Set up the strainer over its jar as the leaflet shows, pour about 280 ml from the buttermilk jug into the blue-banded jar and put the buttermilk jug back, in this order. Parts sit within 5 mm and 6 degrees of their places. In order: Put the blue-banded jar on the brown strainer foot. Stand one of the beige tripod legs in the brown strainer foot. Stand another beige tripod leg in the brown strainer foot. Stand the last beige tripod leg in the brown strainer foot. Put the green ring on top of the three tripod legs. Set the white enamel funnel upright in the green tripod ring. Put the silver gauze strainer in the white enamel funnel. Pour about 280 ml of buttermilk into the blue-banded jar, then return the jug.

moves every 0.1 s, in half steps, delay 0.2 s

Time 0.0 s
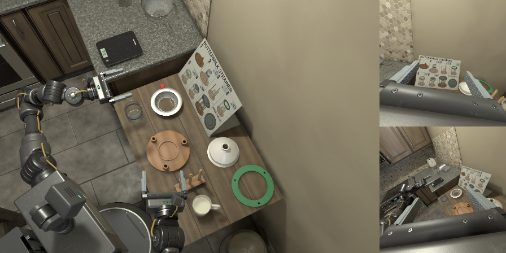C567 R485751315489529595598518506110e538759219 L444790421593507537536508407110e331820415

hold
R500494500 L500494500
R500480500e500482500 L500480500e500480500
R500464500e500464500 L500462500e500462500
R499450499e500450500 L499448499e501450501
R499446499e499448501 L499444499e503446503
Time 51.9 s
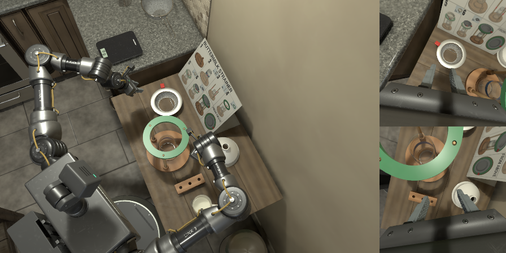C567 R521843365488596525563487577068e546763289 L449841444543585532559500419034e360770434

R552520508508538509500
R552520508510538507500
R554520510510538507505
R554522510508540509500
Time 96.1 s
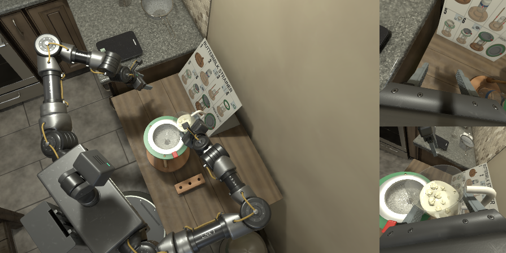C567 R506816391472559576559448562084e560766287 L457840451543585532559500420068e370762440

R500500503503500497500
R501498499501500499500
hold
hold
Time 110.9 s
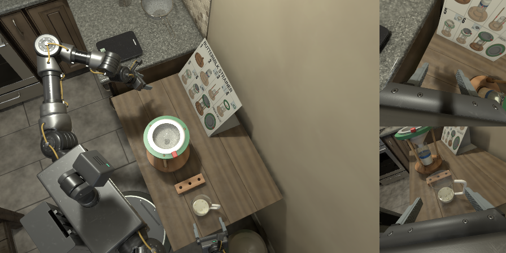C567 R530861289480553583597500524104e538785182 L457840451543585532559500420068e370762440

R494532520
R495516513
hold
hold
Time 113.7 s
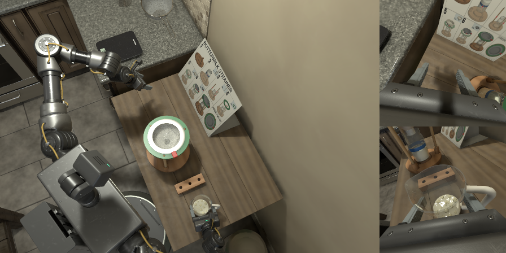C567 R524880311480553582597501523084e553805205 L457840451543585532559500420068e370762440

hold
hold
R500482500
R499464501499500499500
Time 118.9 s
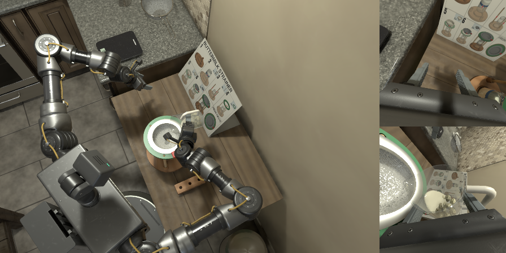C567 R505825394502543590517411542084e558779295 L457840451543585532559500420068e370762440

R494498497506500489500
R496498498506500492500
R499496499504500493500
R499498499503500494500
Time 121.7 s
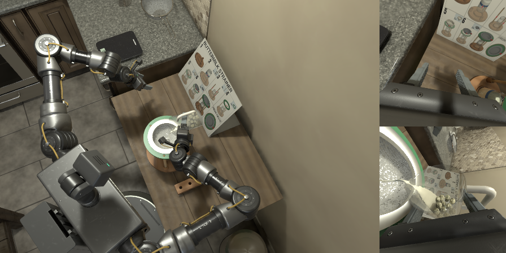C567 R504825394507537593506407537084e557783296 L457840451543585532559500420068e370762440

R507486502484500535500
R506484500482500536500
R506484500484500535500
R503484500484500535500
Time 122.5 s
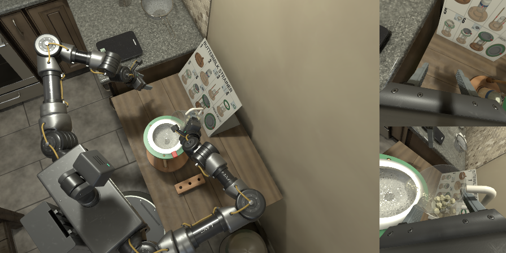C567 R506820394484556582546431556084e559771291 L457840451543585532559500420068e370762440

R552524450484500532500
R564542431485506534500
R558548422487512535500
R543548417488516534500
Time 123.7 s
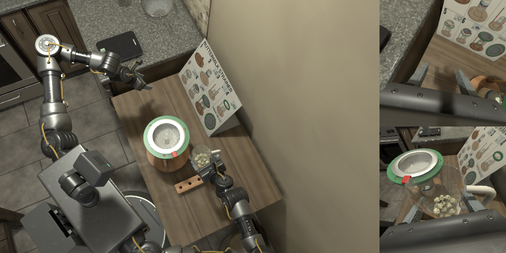C567 R523843352462555574586493550084e567792242 L457840451543585532559500420068e370762440

R502556407498518507500
R502558404499518501500
R501560405500516500500
R499562407500516500500
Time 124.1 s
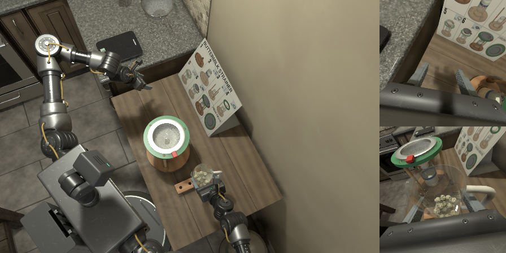C567 R524854334467553578592500539084e562798221 L457840451543585532559500420068e370762440

R500564411500516500500
R499568421500516500500
R499568435500516500500
R499560459
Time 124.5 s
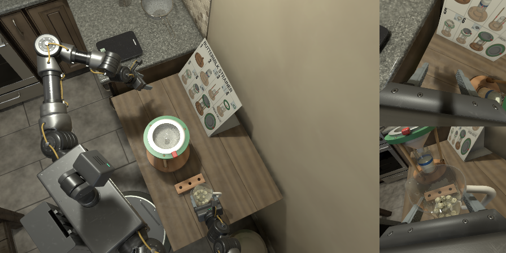C567 R524865318475553581595500530084e556800208 L457840451543585532559500420068e370762440

R500548480500506500500e496516501
R500534497
R500524500
R500516500
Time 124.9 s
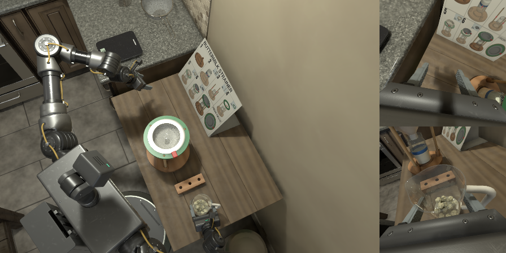C567 R524876310480553582597500524084e552804202 L457840451543585532559500420068e370762440

R499512499
R499508499
hold
hold
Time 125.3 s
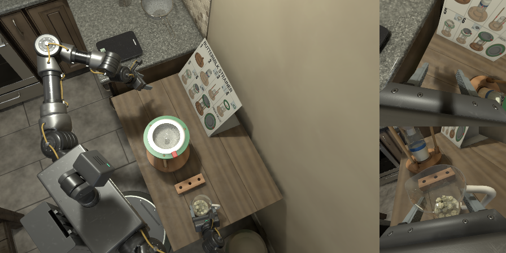C567 R524880310480553582597500523084e552806204 L457840451543585532559500420068e370762440

hold
hold
hold
hold
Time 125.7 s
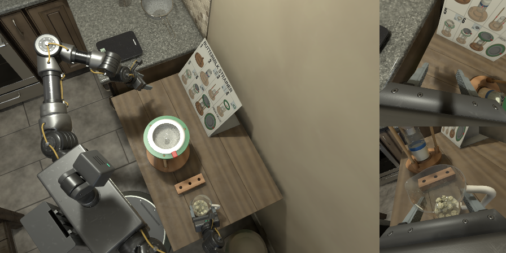C567 R524880310480553582597500523084e552806204 L457840451543585532559500420068e370762440

R500500500500500500524
hold
hold
hold
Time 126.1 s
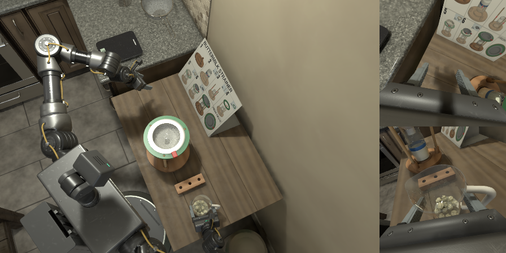C567 R524880310480553582597500523093e552806204 L457840451543585532559500420068e370762440

hold
hold
R500494494
R503486480
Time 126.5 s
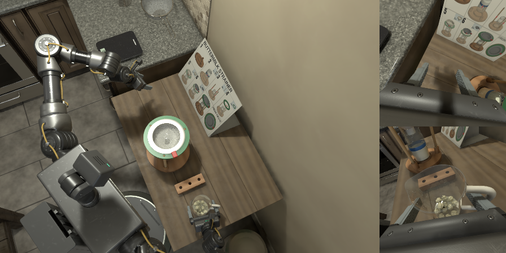C567 R524880310480553582597500523108e552806204 L457840451543585532559500420068e370762440

R509474461
R514462439
R517452428
R517446423
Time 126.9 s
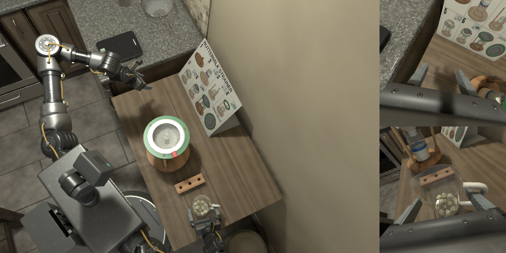C567 R525875304480553582597500523108e549800197 L457840451543585532559500420068e370762440

R514440434
R511432454500500500500
R506434472
R505444485
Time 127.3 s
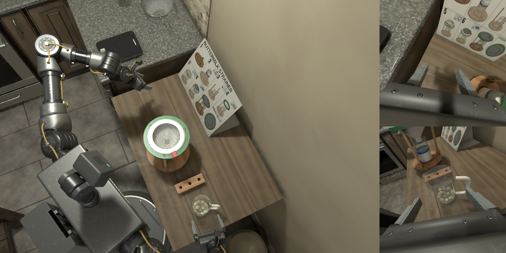C567 R528863290480553582597500523108e540787184 L457840451543585532559500420068e370762440

R502462490
R500482494
R501494499
hold
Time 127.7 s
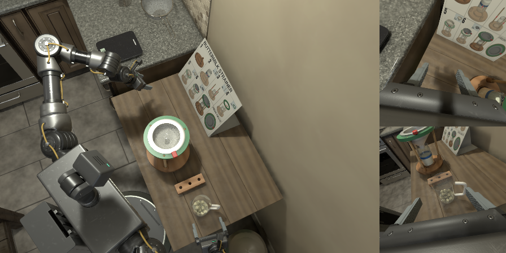C567 R529855288480554582597500523108e535782179 L457840451543585532559500420068e370762440

hold
hold
hold
R507486516501496501500
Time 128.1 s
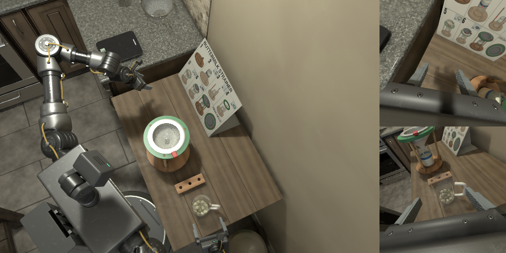C567 R529855288480553582597500523108e535782179 L457840451543585532559500420068e370762440

R515468536503492503500
R524450560506486503500
R528438576507482504500
R529432588508480506500
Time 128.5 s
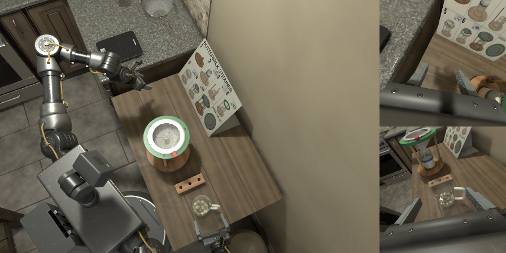C567 R531850294475552582596501528108e538783182 L457840451543585532559500420068e370762440

R526434594508480506500
R521440597508478506500
R513446601510478504500e566516595
R502462606510480504500
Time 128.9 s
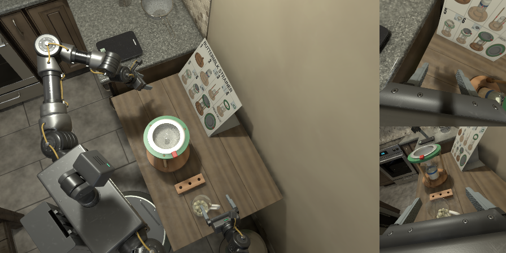C567 R536837312462546580591503542108e550788195 L457840451543585532559500420068e370762440

R489480610508480506497
R475508607508480506500
R463528600508480506507
R453552587510482504500
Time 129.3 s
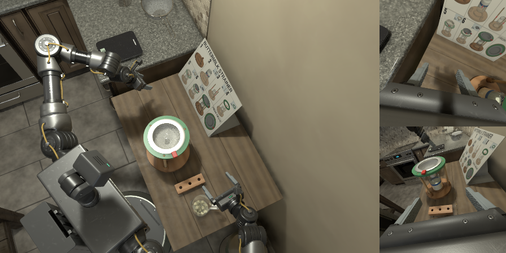C567 R536832331450540577585504553108e559791211 L457840451543585532559500420068e370762440

R446566574510480504500
R445578561508480506500
R442584555508480506500
R444588551508482506500e493556588
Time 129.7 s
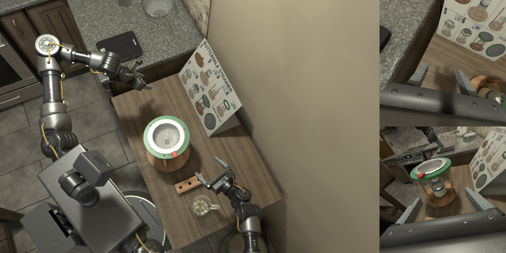C567 R525844349436533570575503567105e565804237 L457840451543585532559500420068e370762440

R444588548507480504500e487554587
R445588544507480504500e480556586
R445584538507482504500
R457568530507486504500
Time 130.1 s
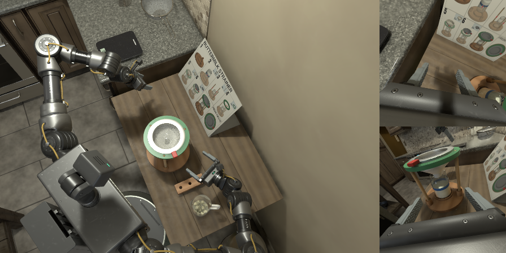C567 R514862359426526562564502577105e562816255 L457840451543585532559500420068e370762440

R470550521506490503500
R486526511
hold
hold
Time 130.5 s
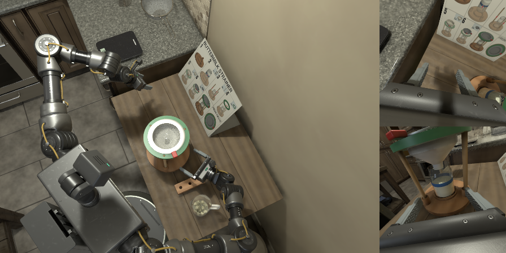C567 R507873364421522557558500581105e558823265 L457840451543585532559500420068e370762440

hold
R509488495499502499500
R517474489496504496500
R532456481495508491500
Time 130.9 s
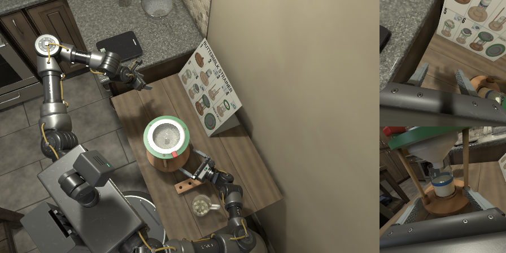C567 R507873364421522557558500581105e558823265 L457840451543585532559500420068e370762440

R539442474495510491500
R549428467493512490500
R550424466490514490500
R552426467490514490500
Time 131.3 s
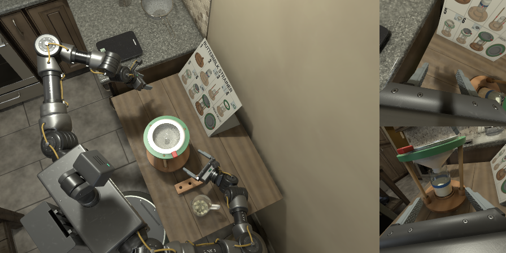C567 R515862359426530561564500577105e563814255 L457840451543585532559500420068e370762440

R544436471492512491500
R534450478493508493500
R523466486496506496500
R513482493
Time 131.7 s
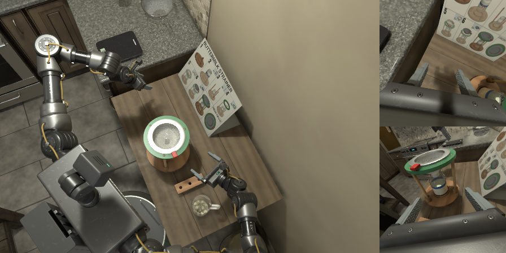C567 R524849353434538565570500571105e566803245 L457840451543585532559500420068e370762440

hold
hold
hold
hold
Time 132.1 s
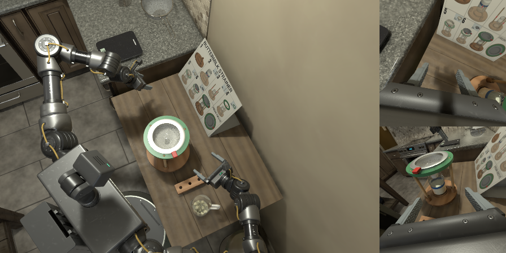C567 R525846352435539566571500570105e566801243 L457840451543585532559500420068e370762440

hold
hold
hold
hold
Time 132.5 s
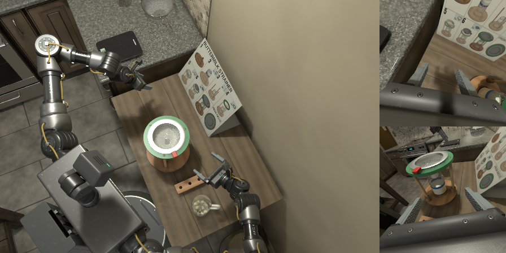C567 R525846352435539566571500570105e566802243 L457840451543585532559500420068e370762440

hold
hold
hold
hold
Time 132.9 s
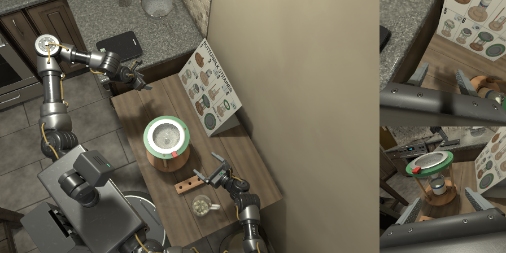C567 R525846352435539566571500570105e566802243 L457840451543585532559500420068e370762440

hold
hold
hold
hold
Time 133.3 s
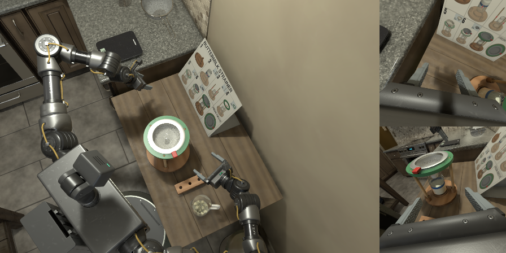C567 R525846352435539566571500570105e566802243 L457840451543585532559500420068e370762440

done
